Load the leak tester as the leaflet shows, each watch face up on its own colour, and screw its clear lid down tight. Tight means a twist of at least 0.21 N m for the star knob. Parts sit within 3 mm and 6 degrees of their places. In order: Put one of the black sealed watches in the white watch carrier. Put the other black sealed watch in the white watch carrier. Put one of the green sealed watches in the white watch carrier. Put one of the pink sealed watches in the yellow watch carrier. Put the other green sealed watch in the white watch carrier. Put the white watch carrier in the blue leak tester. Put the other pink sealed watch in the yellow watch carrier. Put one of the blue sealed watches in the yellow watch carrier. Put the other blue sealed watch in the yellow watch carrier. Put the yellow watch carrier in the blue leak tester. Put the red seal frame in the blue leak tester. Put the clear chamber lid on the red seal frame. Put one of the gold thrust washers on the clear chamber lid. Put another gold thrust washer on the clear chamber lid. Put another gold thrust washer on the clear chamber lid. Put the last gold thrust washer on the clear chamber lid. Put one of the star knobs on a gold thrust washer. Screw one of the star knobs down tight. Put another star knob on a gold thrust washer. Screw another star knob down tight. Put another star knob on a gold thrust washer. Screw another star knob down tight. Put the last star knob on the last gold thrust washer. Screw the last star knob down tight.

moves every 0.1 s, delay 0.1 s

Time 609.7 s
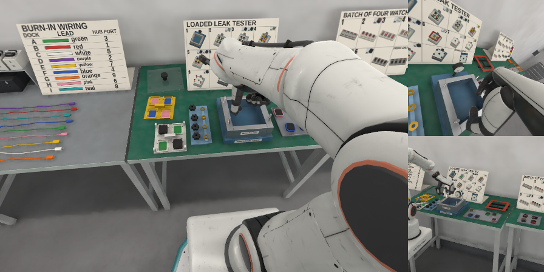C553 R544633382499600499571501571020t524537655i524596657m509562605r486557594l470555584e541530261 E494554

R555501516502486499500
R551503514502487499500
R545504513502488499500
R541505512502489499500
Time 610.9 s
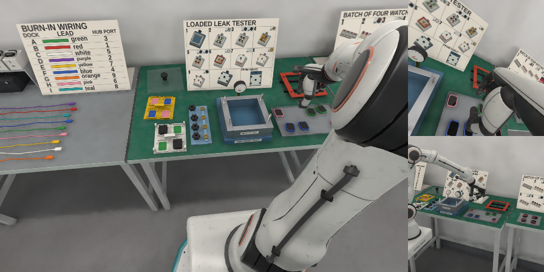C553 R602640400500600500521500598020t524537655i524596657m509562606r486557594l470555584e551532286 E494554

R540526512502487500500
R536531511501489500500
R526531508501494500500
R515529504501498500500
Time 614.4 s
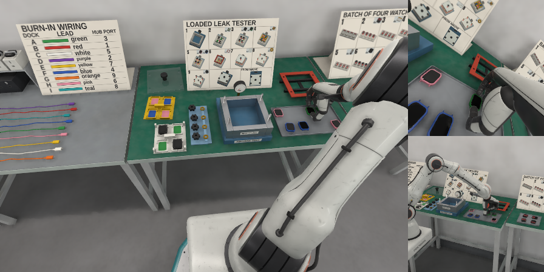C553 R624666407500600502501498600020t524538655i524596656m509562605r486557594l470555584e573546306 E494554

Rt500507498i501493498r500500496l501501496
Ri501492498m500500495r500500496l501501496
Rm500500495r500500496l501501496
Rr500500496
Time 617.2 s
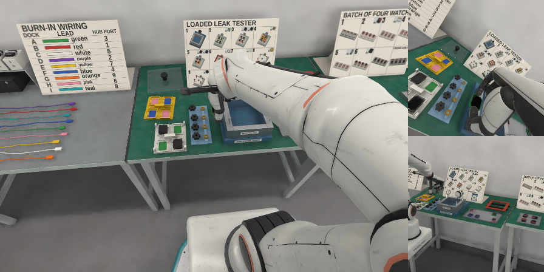C553 R511633377501600502496498600021t524538655i524596657m509564589r485561580l469560572e544531250 E494554

R437514484499498502500
R438518484
R439522484
R444526485500498501500
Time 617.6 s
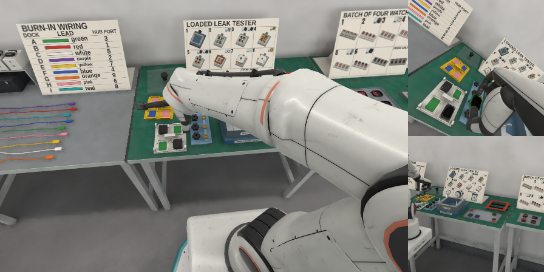C553 R484639370500600502494498600021t524538655i524596657m509564589r485561580l469560572e545530258 E494554

R453529487
R465531490
R476531493
R487526496
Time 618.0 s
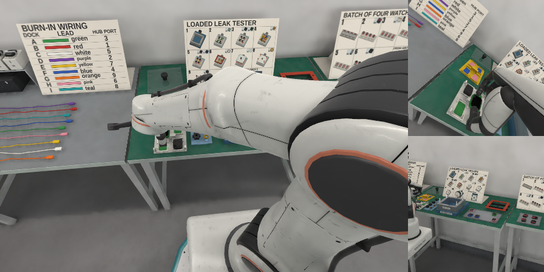C553 R465652364501600502493498600021t524538655i524596657m509564589r485561580l469560572e536529271 E494554

R495519498
R499511499
hold
R501500500
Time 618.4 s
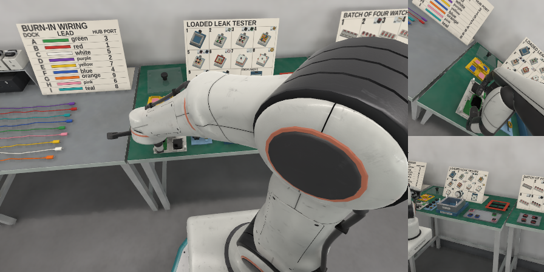C553 R462660364500600501492499600021t524538655i524596657m509564589r485561580l469560572e530530276 E494554

R501499500500500501500
hold
hold
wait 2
R503500500
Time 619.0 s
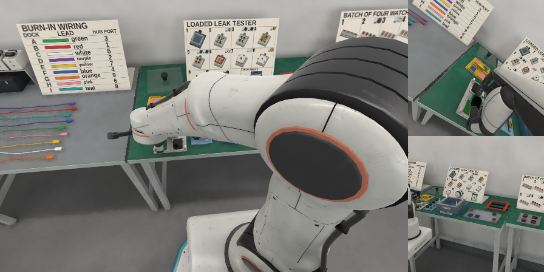C553 R462659364499600501492499600021t524538655i524596657m509564589r485561580l469560572e530530276 E494554

hold
R502499500t502507498
hold
hold
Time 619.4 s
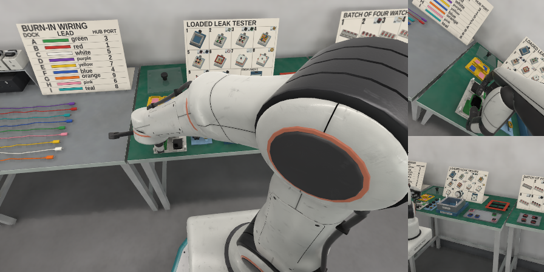C553 R463660364499600501492499600021t525537655i524595657m509564589r485561580l469560572e530530276 E494554

hold
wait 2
R500505497498499500500
R499510494495497500500
R499512495496497500500
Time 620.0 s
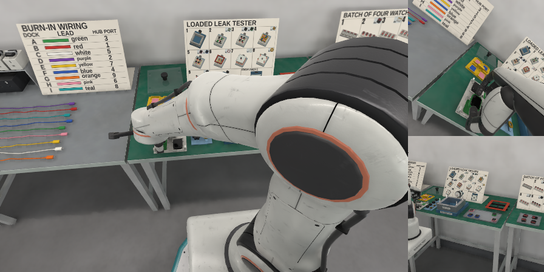C553 R463660363499600500492500600021t525537655i524595657m509564589r485561580l469560572e530530276 E494554

R500510497497499500500
R501508498
R501505499
R501502501
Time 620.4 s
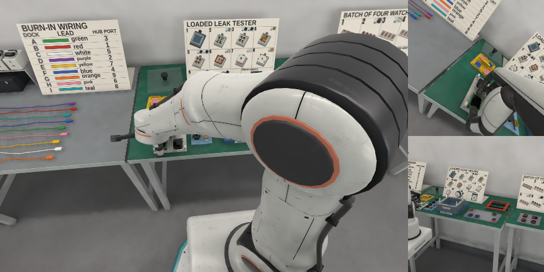C553 R462665361499600495489505599021t525537655i524595657m509564589r485561580l469560572e527531279 E494554

R501501502501499500500
R502501501504499500500
R501501500506500500500t499508497
hold
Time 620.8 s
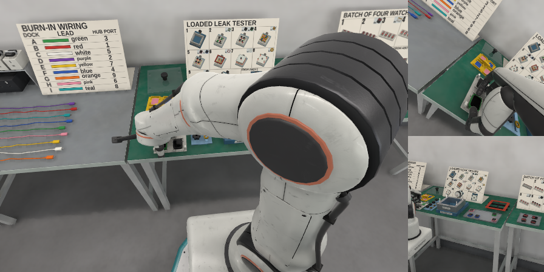C553 R462666362499600497488503599022t525537655i524595656m509564589r485561580l469560572e527531279 E494554

R500501499502500501500
R501501500
hold
R501499500
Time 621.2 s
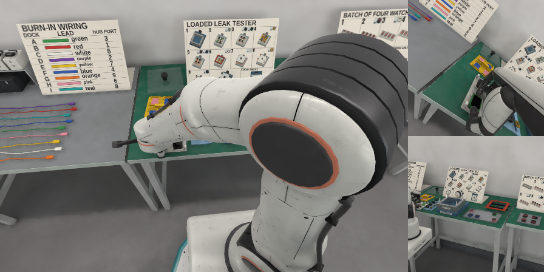C553 R462666362499600501489498599022t524537655i524595657m509564589r485561580l469560572e527531279 E494554

hold
hold
hold
Rt501507498i501495498
R501500500t500503499i500498499
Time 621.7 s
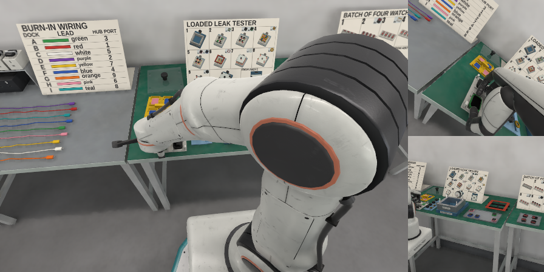C553 R462666362499600501489498599022t524537655i524595657m509564589r485561580l469560572e527531278 E494554

Rt500499500i500501500
R501501500
Rt500498500i500502500
R501500500t500497500i500503500
hold
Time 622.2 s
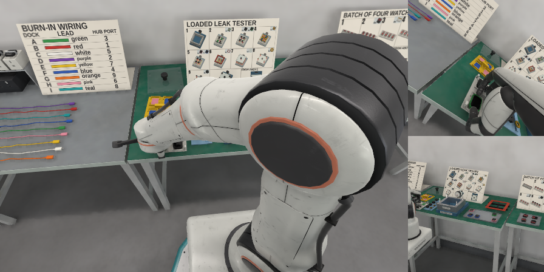C553 R462666362499600501489498599023t524535655i524596656m509564589r485561580l469560572e527531279 E494554

Rt499497500i499503500
Ri499503501
hold
hold
hold
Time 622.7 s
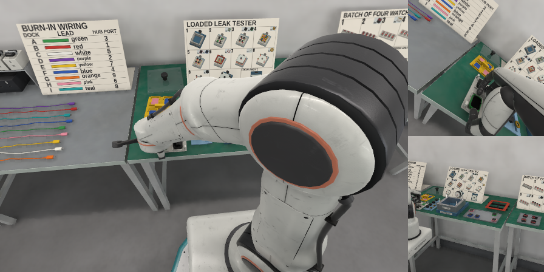C553 R462666362499600502489498599028t523532655i524598656m509564589r485561580l469560572e527531279 E494554

R501499500
R501494500t500501500
R501486500
R503476500m500499505r500499502l500499502
R506468501499499500500t500501500i500499500m500499508r500499505l501497507
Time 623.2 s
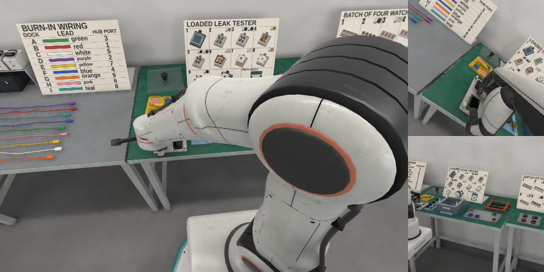C553 R462662362499600502489498599028t523533655i523600657m509564589r485561580l469560572e529531277 E494554

R512461504499495500500m500499508r500498505l501498505
R518459506499492499500m500500509r500498509l501498508
R522463507500490500500m500499508l501499506
R524472507499490500500m500499506r500499507l501499505
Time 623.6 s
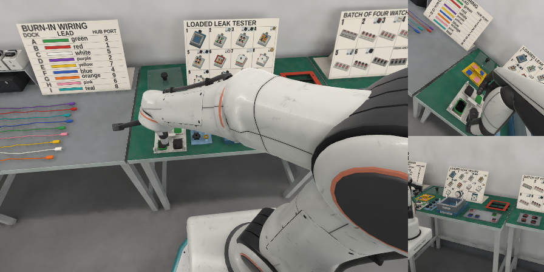C553 R468646364499600501480498598026t523534655i523599657m509563601r485558589l469556581e539529268 E494554

R524478507499490499500r500500503
R523480507500490500500r500499502l501500501
R524481507500490500500m500500501
R526484508499490500500
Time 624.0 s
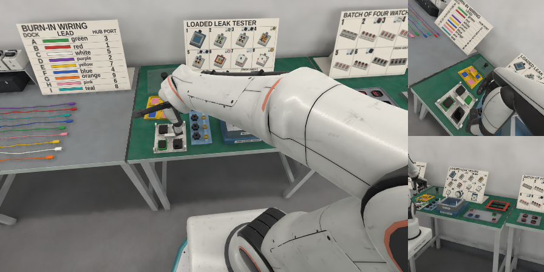C553 R478636368498600501466498594025t523534655i523599657m509562605r486557593l470556584e546530258 E494554

R525487508499491500500
R525487508500491500500
R527487509500490500500
R529489510500489500500
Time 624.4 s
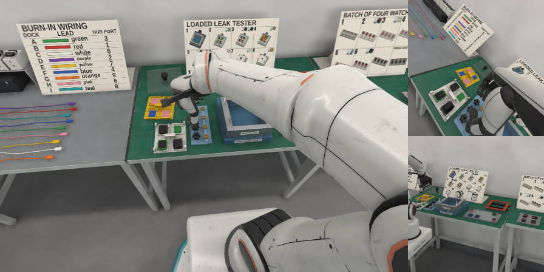C553 R489630371498600501453498588025t523534655i523599657m509562605r486557594l470556584e545531253 E494554

R532490511500489500500
R533490511500489500500
R537492512500487499500
R543493515500485499500
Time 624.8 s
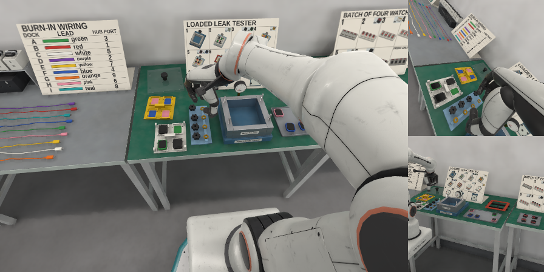C553 R503625376498600501439498579025t523534655i523599657m509562605r486557594l470556584e542530254 E494554

R549494517500484500500
R555496519499483500500
R559500520499481499500
R561504521499480499500
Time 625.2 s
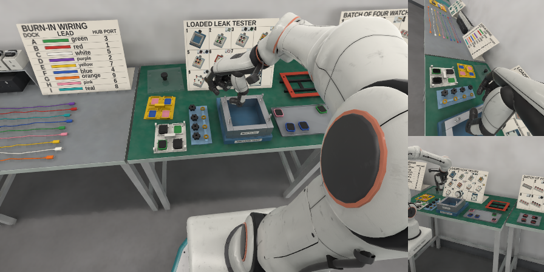C553 R526623384498600502421497561025t523534655i523599657m509562605r486557594l470556584e540529266 E494554

R560507520499481499500
R560511520499481499500
R560516519499480499500
R558522519498480498500
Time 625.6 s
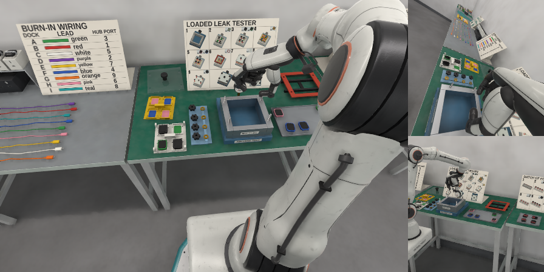C553 R551626392497600502406496535025t523534655i523599657m509562605r486557594l470556584e548533290 E494554

R556527519498480498500
R551533517499480498500
R547539515499482498500
R536542511499486498500
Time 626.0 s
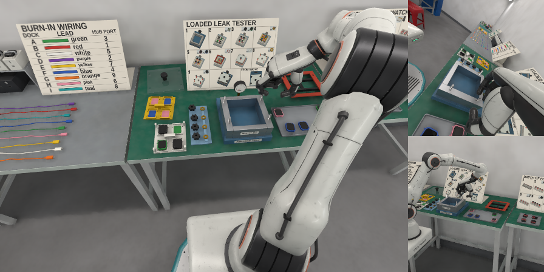C554 R575638400497600501400497505025t523534655i523599657m509562605r486557594l470556584e562546312 E494554

R526542508499491498500
R515537504500495498500
R508531502
R503522500500499498500
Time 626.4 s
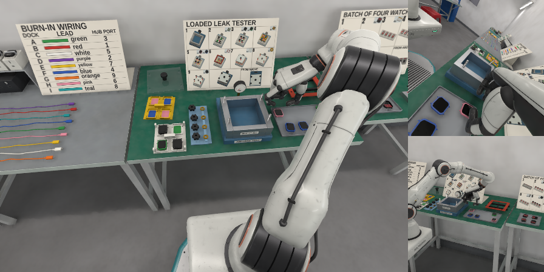C554 R585655403497600500400497494025t523534655i523599657m509562605r486557594l470556584e571559325 E494554

R501513499
R500505499
hold
Ri500501499
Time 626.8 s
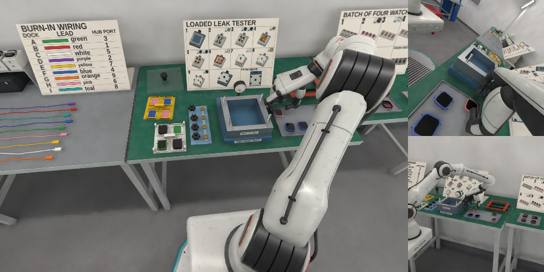C554 R586660404497600500400497493025t523534655i524598657m509562605r486557594l470556584e573562327 E494554

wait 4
Ri500502501
hold
hold
R498507499500500498500t500502500i500501500
R499512499t500504499i500497499m500500499r500500499
R499516499499500497500t501507498i501494498m500500496r500500496l500501497
R498516499t501509497i501491497m500499495l501500496
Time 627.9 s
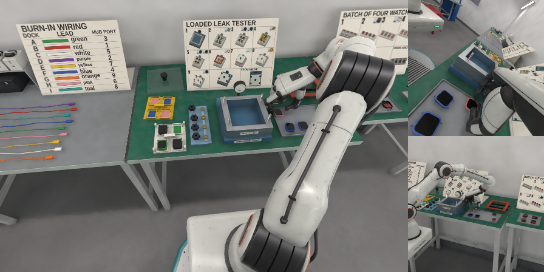C553 R586662404496600500400496493023t523536654i524598656m509562605r486557594l470556584e573563327 E494554

R498509499t500499501i500502501m500500502r500500502l500500501
R498504499m500500503r500500503
R499502499t500494503i499507503
Rt500496502i499506502m500501501
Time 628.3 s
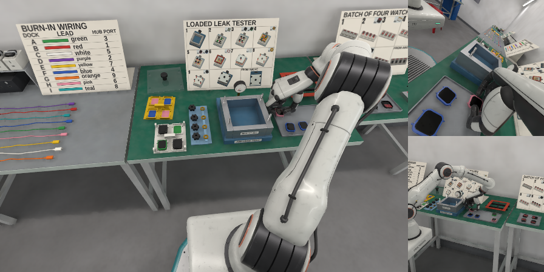C554 R587667404499600499400499493017t524539653i524593656m509561604r486557593l470556584e573564328 E494554

hold
Rt500500499i499506502
Rt501507500i500500502
Rt500508500i500497501
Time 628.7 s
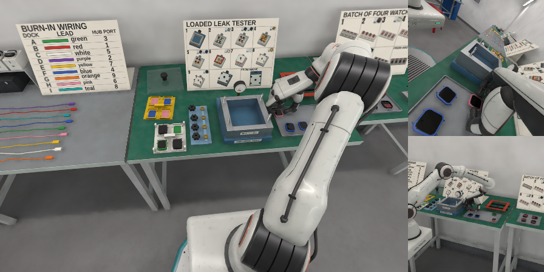C554 R587667404499600500400499493021t524536655i524595656m509562605r486557593l469556584e573564328 E494554

Rt500505500i500496501
Rt500498499i500500501
Rt500501498i500498499m500500499r500500499l501500499
Rt501505497i501496498m500499495r500500496l501500496
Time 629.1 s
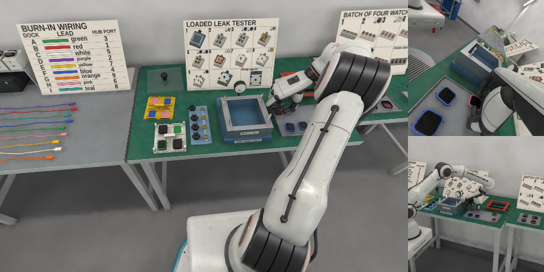C554 R587666404499600500400499493016t524540655i524592656m509562605r486557593l469556584e573564328 E494554

Rt501508498i501493498
Rt501506499i501495499m500500495r500500496l501501496
Rt500504499i500498500m500500495r500500496l501501497
R499502498r500501497l500501497
